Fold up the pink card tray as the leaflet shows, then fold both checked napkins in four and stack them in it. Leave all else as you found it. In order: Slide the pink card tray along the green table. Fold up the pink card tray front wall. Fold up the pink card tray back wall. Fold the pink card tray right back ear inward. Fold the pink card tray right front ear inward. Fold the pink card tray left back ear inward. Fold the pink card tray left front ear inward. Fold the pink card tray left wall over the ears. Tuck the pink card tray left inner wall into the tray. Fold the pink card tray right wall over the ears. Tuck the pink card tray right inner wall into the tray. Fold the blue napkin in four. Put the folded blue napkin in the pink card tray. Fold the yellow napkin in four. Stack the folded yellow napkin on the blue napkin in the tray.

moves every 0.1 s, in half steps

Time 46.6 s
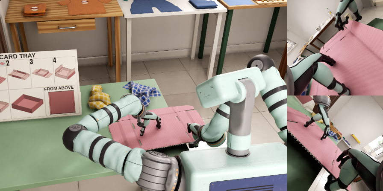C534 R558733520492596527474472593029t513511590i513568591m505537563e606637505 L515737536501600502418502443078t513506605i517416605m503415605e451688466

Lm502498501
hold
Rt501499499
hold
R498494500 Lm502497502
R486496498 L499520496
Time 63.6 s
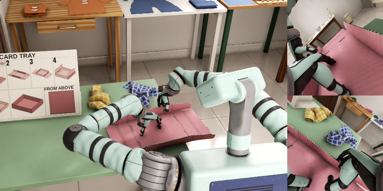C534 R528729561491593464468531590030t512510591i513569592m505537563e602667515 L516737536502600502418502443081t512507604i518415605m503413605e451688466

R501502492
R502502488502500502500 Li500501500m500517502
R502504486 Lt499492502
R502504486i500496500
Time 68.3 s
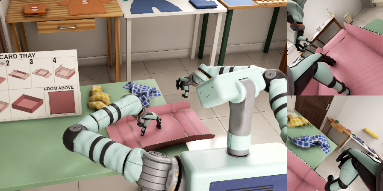C534 R550720584477597500467492594029t512510591i513568592m505537563e626659519 L516737536501600502418502443076t513505605i518416605m504417606e451688466

Lt501496501m500506501
hold
Rt504501501i500503501
Rt523513504i500516504m500501513
Rt540530498i502531503m498522537 Lt501496501m500505502
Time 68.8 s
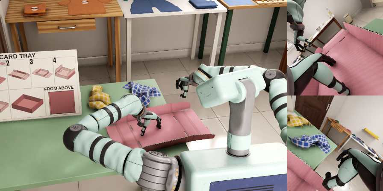C534 R550720584477597500467492594029t527516594i513579595m505536571e626659519 L516737536501600502418502443076t513505605i518416605m504417605e451688466

Rt542547486i507542492m498566537
Rt523555473i507532489m499584512 Lt501497500m500504502
Rt499550471i507518490m501569485
Rt486532481i504508493m501534480
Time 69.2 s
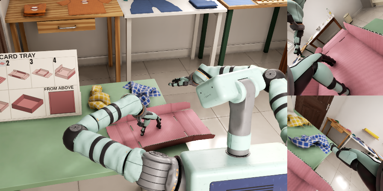C534 R550719584477597500467492594030t560578566i521618585m503622592e626659519 L516737536501600502418502443076t513505604i518416605m504417605e451688466

Rt491512493i501500500m500510491 Lt502498501
Rt493497505i495482514m500485510 Lm500504502
Rt493484511i492455524m500444517 Lm499503502
Rt484472510i494431518m501417491
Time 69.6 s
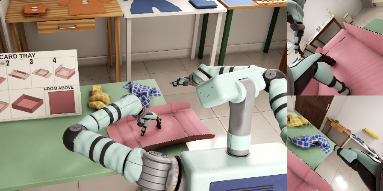C534 R550720584477597500467492594002t546574572i515590604m503589605e626659519 L516737536501600502418502443076t513504605i518416605m504417605e451688466

Rt475464502i498444507m502431462 Lt501499500
Rt476470495i500468499
Rt483479494 Lm500502502
Rt492490497i500496499m500499493 Lt502500500
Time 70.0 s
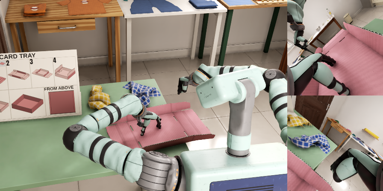C534 R550719584477597500467492594000t521540569i514546606m505536564e626659519 L516737536501600502418502443076t513505605i518416605m504417605e451688466

hold
R498508502t498498499i501495499 Lm499501501
R495520509498500500500
R494528513496500503500
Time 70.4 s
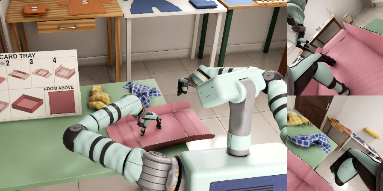C534 R550723585477597499467493594000t518538568i515540605m505536562e625661519 L516737536501600502418502443076t513505605i518416605m503417605e451688466

R492530513494498503500 Lt502500500m499500501
R495530505
R503534490 Lt502501500
R511526478
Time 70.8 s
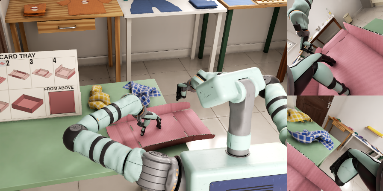C534 R549730584476597497466495594000t518537568i515540604m505536562e623667520 L516737536501600501418502443076t513505605i518416605m503417605e451688466

R517510475 Lm499499502
R517500477
R519500477
R517500475
